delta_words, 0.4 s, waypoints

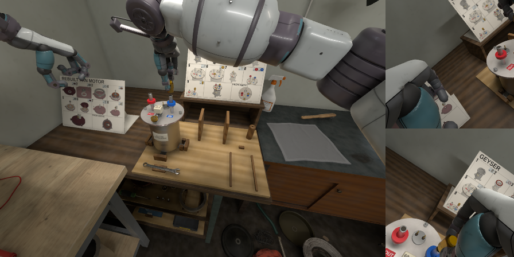R -88 218 527, -1 100 0, 21 0 98, 8, tips 22 39 153, 24 80 154, 9 56 78. L -411 203 487, -1 100 0, -38 0 -93, 24, tips 24 -27 133, 25 -89 135, 9 -55 93. Base. Head 11 40. Camera 574, 0 64 77, 100 0 0

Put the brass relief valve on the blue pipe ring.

R down 8 near 1 tipaway 1 close 8t501510497i501489497m500499501 L right 0 open 1t500500499i500500500m500500500
